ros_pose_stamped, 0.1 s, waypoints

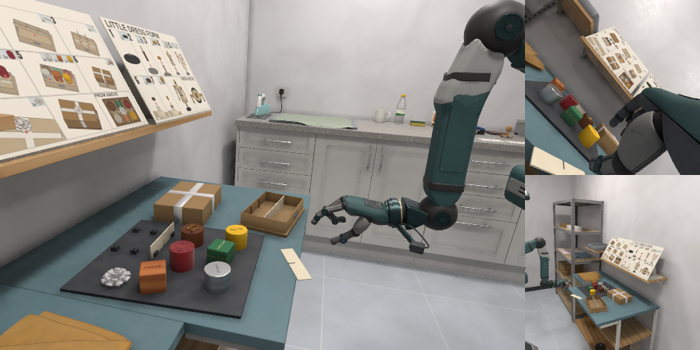R 119 557 107, 16 67 -73, -1 74 68, 33, tips 15 14 124, 15 80 125, 7 43 75. Base. Camera -562 660 439, 95 7 -30, 10 -99 6
pose: {position: {x: 0.1194, y: 0.5574, z: 0.1075}, orientation: {x: 0.026, y: 0.929, z: 0.361, w: 0.076}}
gripper: {position: 0.0326}
thumb: {thumb_x: 0.0150, thumb_y: 0.0141, thumb_z: 0.1244}
index: {index_x: 0.0153, index_y: 0.0802, index_z: 0.1254}
middle: {middle_x: 0.0066, middle_y: 0.0432, middle_z: 0.0745}
base: {forward: 0.0000, left: 0.0000, turn_left: 0.000}

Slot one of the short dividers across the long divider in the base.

pose: {position: {x: 0.1200, y: 0.5574, z: 0.1074}, orientation: {x: 0.026, y: 0.929, z: 0.361, w: 0.076}}
gripper: {position: 0.0322}
thumb: {thumb_x: 0.0152, thumb_y: 0.0142, thumb_z: 0.1243}
index: {index_x: 0.0151, index_y: 0.0795, index_z: 0.1253}
middle: {middle_x: 0.0066, middle_y: 0.0432, middle_z: 0.0746}
base: {forward: -0.0177, left: 0.0001, turn_left: -0.015}
